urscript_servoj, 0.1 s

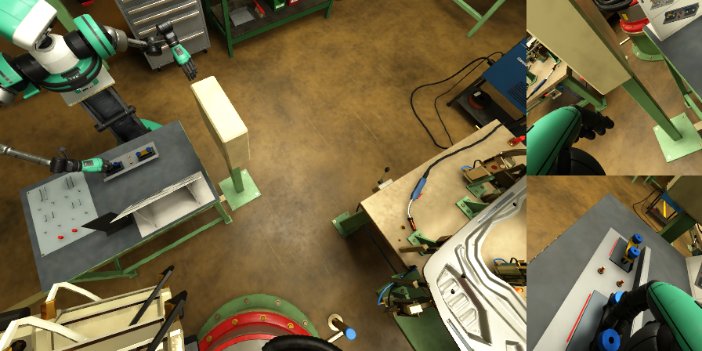R joints 81 59 -95 96 112 -48 -55, 476 -181 189, 0 0 -100, 21 98 0, 26, tips 14 26 124, 23 67 125, 6 67 124, -10 42 58, -22 41 53. L joints -4 45 51 123 63 -102 -4, 352 481 377, 0 0 -100, -100 0 0, 96, tips 15 12 123, 21 -106 124, 4 -106 125, -13 -107 122, -28 -104 102. Torso joints 283. Base. Camera 1393 180 1415, -26 23 -94, 63 78 2
servoj([1.4160, 1.0315, -1.6610, 1.6698, 1.9527, -0.8444, -0.9643]) # right
rq_move(187) # right
set_thumb([0.014, 0.026, 0.124]) # right
set_index([0.023, 0.067, 0.125]) # right
set_middle([0.006, 0.067, 0.124]) # right
set_ring([-0.010, 0.042, 0.058]) # right
set_little([-0.022, 0.041, 0.053]) # right
servoj([-0.0651, 0.7941, 0.8876, 2.1390, 1.0974, -1.7815, -0.0750]) # left
rq_move(0) # left
set_thumb([0.015, 0.012, 0.123]) # left
set_index([0.021, -0.106, 0.124]) # left
set_middle([0.004, -0.106, 0.125]) # left
set_ring([-0.013, -0.107, 0.122]) # left
set_little([-0.028, -0.104, 0.102]) # left
set_torso([0.283])
set_base([0.000, 0.000, 0.0000])

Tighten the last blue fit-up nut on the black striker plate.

servoj([1.3823, 0.8735, -1.5835, 1.4359, 2.0871, -1.1914, -1.4682]) # right
rq_move(183) # right
set_thumb([0.015, 0.025, 0.124]) # right
set_middle([0.006, 0.067, 0.125]) # right
set_ring([-0.010, 0.041, 0.063]) # right
set_little([-0.021, 0.040, 0.057]) # right
servoj([-0.0649, 0.7944, 0.8872, 2.1373, 1.0974, -1.7809, -0.0757]) # left
